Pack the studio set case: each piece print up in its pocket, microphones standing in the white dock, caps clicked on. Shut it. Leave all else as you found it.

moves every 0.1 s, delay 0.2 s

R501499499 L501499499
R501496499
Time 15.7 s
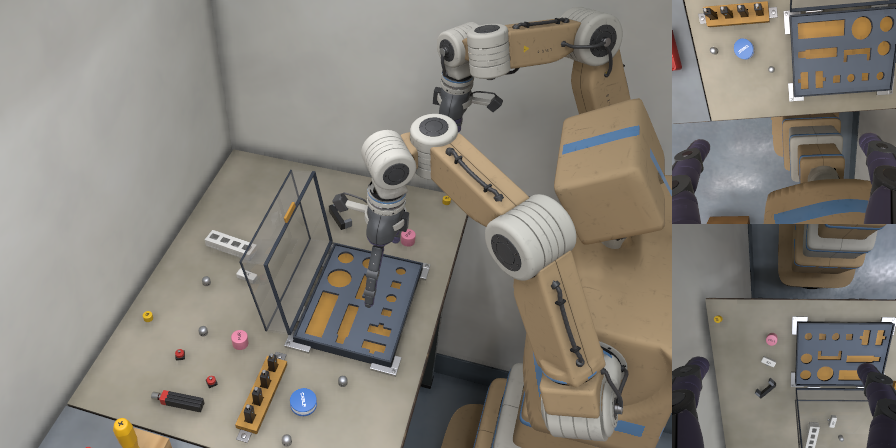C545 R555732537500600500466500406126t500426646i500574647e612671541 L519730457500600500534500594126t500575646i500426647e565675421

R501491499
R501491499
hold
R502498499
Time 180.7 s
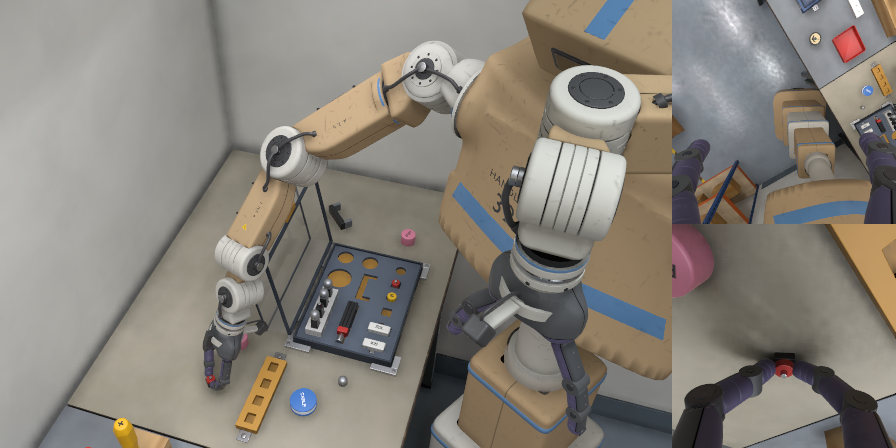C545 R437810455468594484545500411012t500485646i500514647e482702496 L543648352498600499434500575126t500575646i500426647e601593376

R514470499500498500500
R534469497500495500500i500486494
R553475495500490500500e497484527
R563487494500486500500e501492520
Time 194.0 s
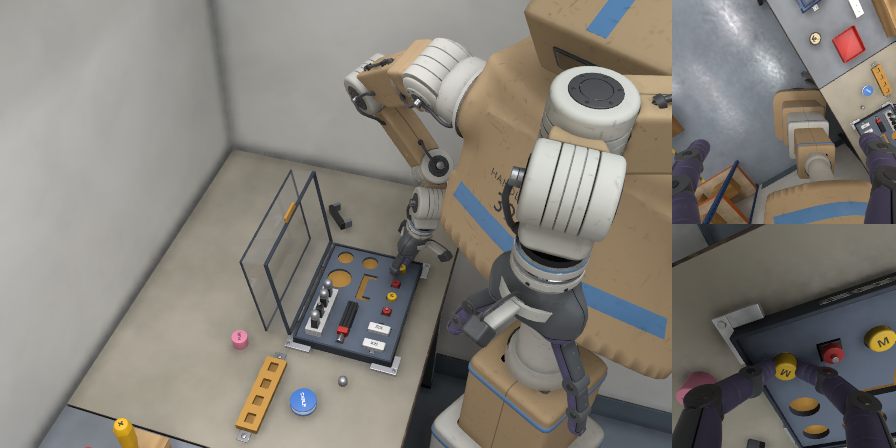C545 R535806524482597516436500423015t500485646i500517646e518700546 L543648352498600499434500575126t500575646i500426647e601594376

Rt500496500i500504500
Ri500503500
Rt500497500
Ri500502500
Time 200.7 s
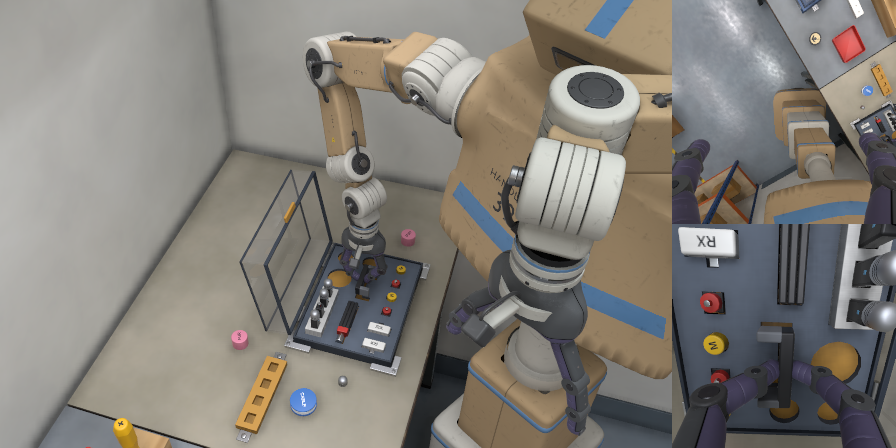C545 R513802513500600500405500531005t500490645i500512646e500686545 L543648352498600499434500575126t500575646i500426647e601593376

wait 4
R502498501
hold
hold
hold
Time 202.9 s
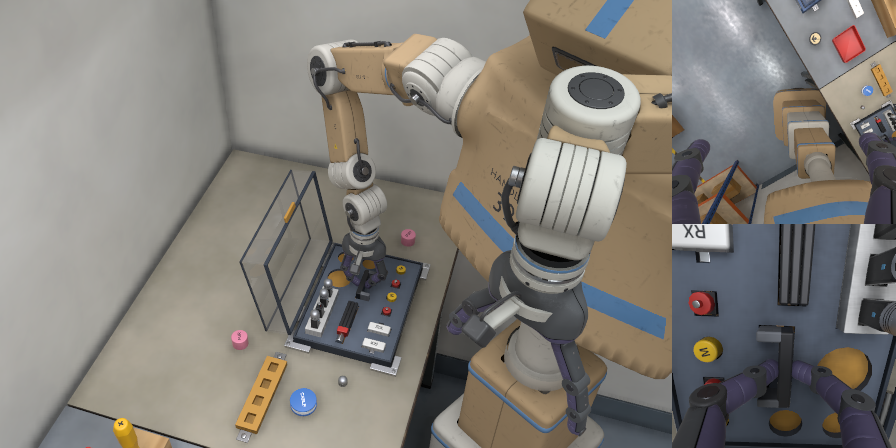C545 R513806513500600500405500531009t500487646i500513647e501688544 L543648352498600499434500575126t500575646i500426647e601593376

Rt500477499i500525499
Rt500474500i500528500
Rt500480500i500526499
Rt500491500i500517499
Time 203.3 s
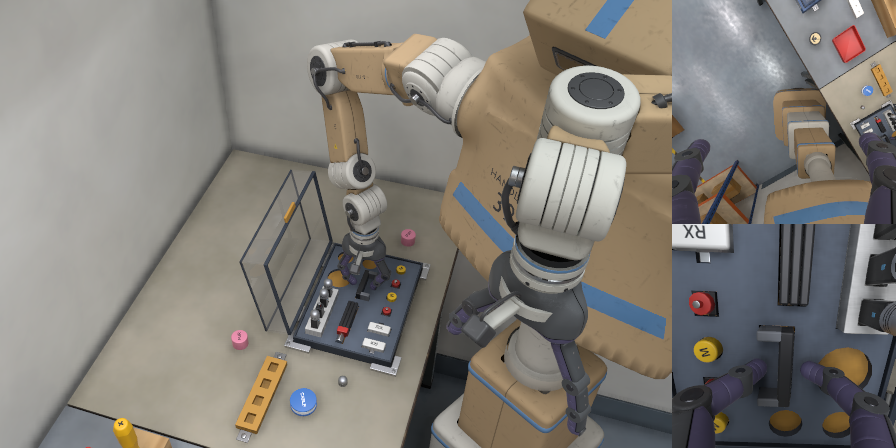C545 R513806513500600500405500531049t500467646i500533646e501688544 L543648352498600499434500575126t500575646i500426647e601593376

Rt500498500i500503500
R502496500i500496500
R502493500i500494501
R501489500
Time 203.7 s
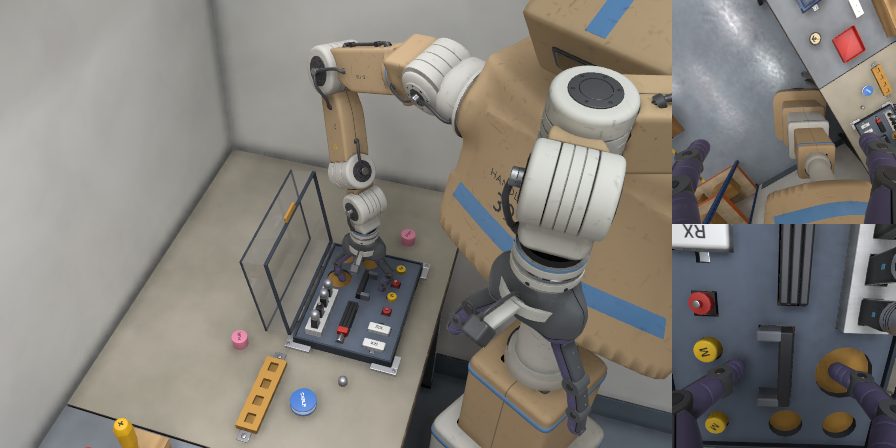C545 R513806513500600500405500531070t500458646i500545646e501688544 L543648352498600499434500575126t500575646i500426647e601593376

R501487500
R501482499500499501500
R500476498
R496471490500493500500
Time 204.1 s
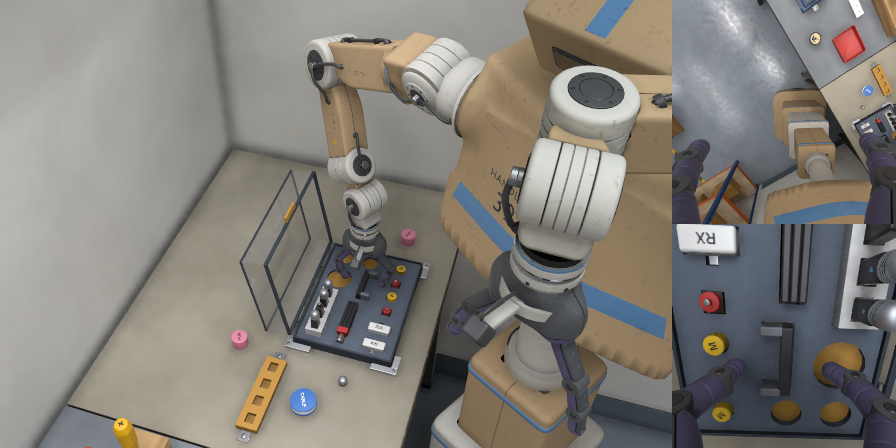C545 R513801513500600500405500530066t500458646i500541647e499684545 L543648352498600499434500575126t500575646i500426647e601593376

R491472476500484500500
R487478466500474500500
R485487463500468500500
R485494464500465500500
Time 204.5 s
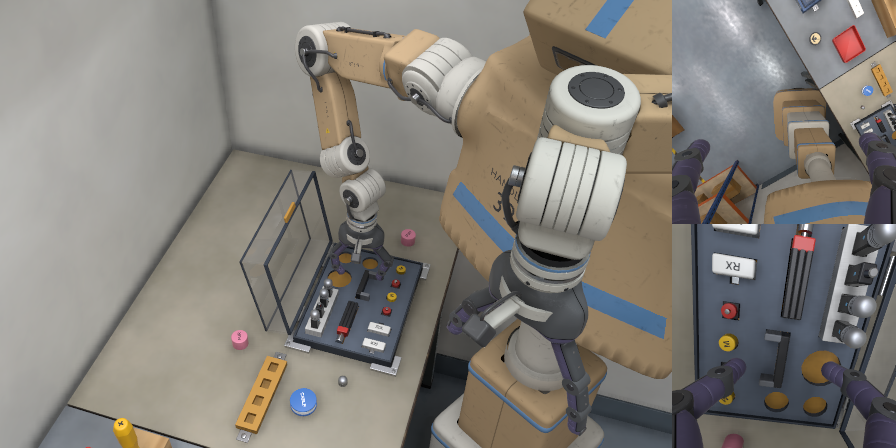C545 R510790505499600500401499510066t500458646i500541647e495680544 L543648352498600499434500575126t500575646i500426647e601593376

R486498465501465500500
R485499464501464500500
R486499465501465500500
R486498464500464500500
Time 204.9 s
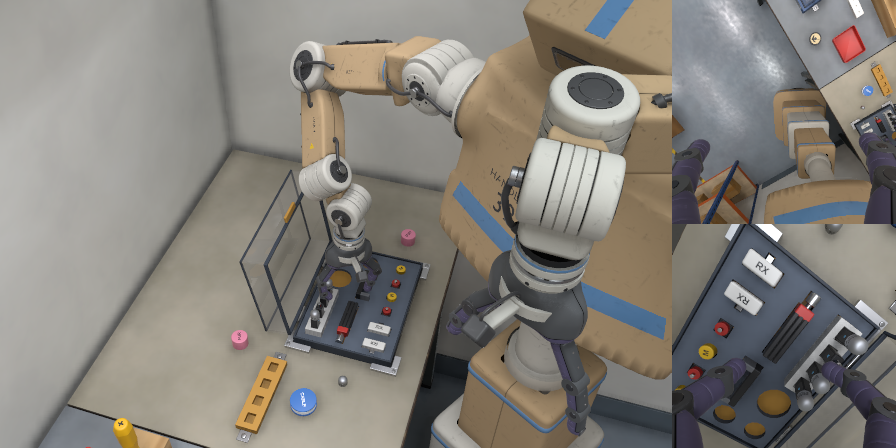C545 R503789490499600500408499461066t500458646i500541647e493689537 L543648352498600499434500575126t500575646i500426647e601593376

R486498465500464500500
R486499464500464500500
R486499465501465500500
R486499465501465500500
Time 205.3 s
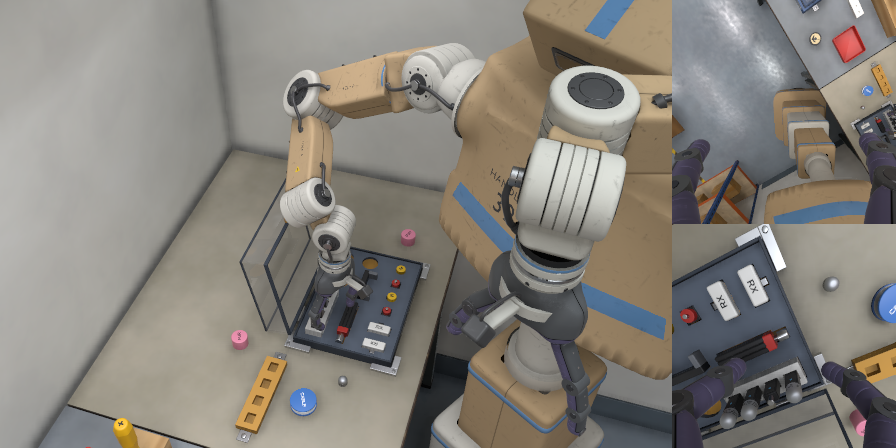C545 R497789475500600499440499420066t500458646i500541647e490698525 L543648352498600499434500575126t500575646i500426647e601593376

R486498465500465501500e488507464
R486499464500464501500e484500462
R486499465500465500500e486498462
R485502464500464500500
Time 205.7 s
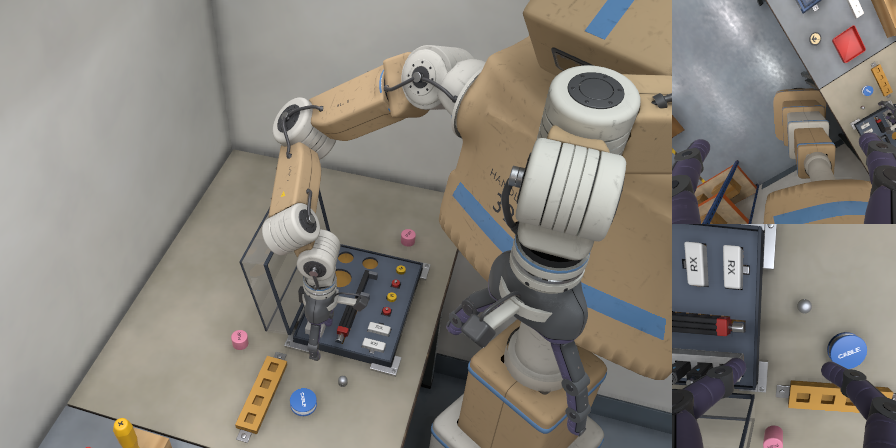C545 R491789461500600499486499401066t500458646i500541647e485701511 L543648352498600499434500575126t500575646i500426647e601593376

R486507464500464500500
R488515467500468501500
R491524476500478501500
R495527485500487501500
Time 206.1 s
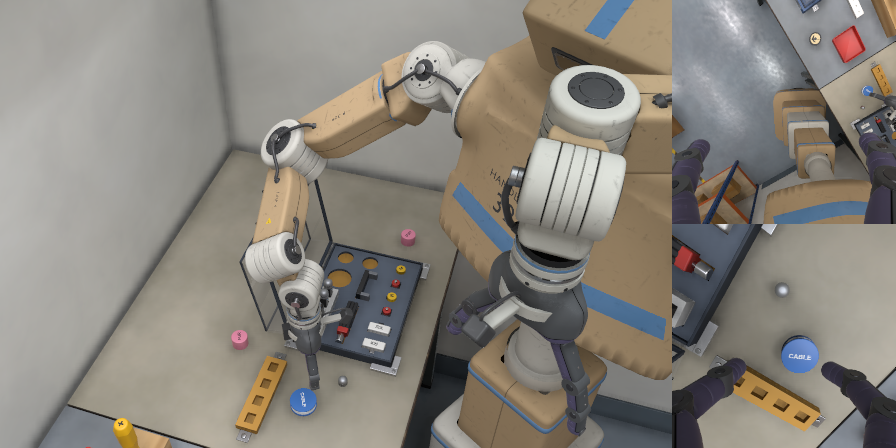C545 R484793446501600500535500406066t500458646i500541647e483702495 L543648352498600499434500575126t500575646i500426647e601593376

R498523495499494501500
R501515500
R502507501
hold
